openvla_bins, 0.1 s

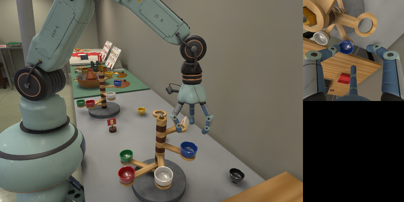R 135 85 602, 6 95 30, 95 -14 27, 74, tips 0 -45 146, 39 23 147, -39 22 147. Base. Camera 595, 2 -92 -40

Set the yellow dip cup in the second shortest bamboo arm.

130 119 144 128 116 125 133 128 128 128 128 128 128 128 128 128 128 128 128
